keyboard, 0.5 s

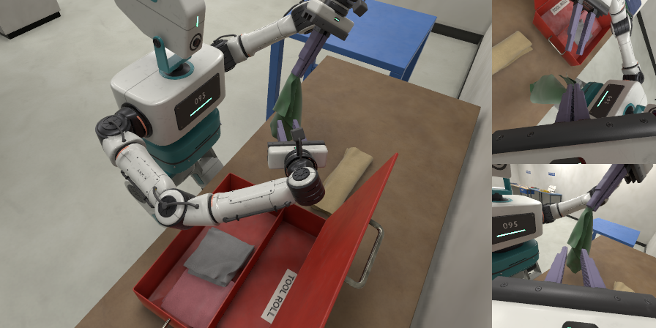R 112 603 644, -4 27 96, 100 -1 4, 30. L 142 517 763, -45 84 -30, -79 -54 -31, 3. Base. Camera 904, 0 76 65, 100 -1 0

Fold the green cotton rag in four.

R> a3 s1 k2 q7 L> a9 f2 s3 e10 x3
